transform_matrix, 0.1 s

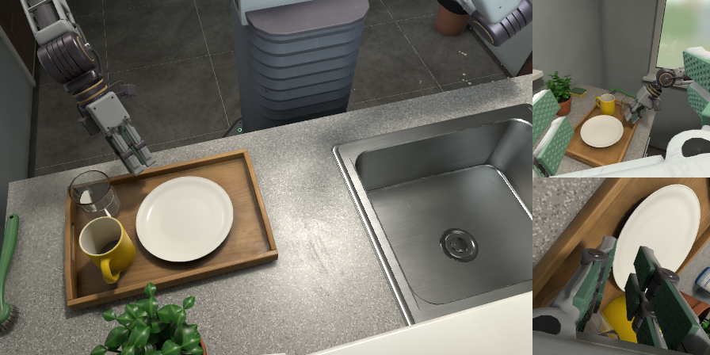R 470 -473 1003, 49 29 -82, 71 41 57, 21. L 371 -74 1376, 37 -93 -7, -87 -37 31, 112. Camera 1037 -338 1708, -54 13 -83, 25 97 -1
right matrix: -0.505 0.714 0.485 0.470 0.863 0.411 0.293 -0.473 0.010 0.567 -0.824 1.003; gripper: 0.021
left matrix: 0.316 -0.875 0.367 0.371 0.051 -0.371 -0.927 -0.074 0.947 0.312 -0.073 1.376; gripper: 0.112

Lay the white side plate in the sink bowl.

right matrix: -0.506 0.713 0.485 0.473 0.863 0.412 0.293 -0.471 0.009 0.567 -0.824 0.996
left matrix: 0.315 -0.875 0.368 0.370 0.052 -0.371 -0.927 -0.074 0.948 0.311 -0.071 1.376
